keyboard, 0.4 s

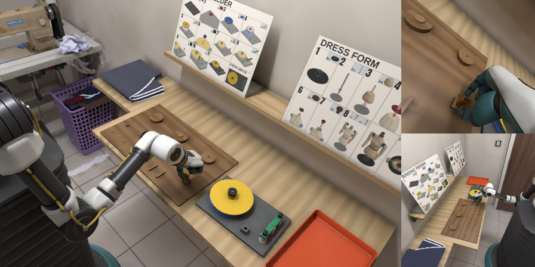R 17 864 761, 0 100 0, 73 0 69, 11, tips 15 28 125, 15 66 125, 6 43 75, -10 40 66, -22 39 60. Base. Camera 919, 5 66 75, 100 -8 0

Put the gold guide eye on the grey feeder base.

> a1 f2 x11 thumb 0 4 0 index 1 -7 0
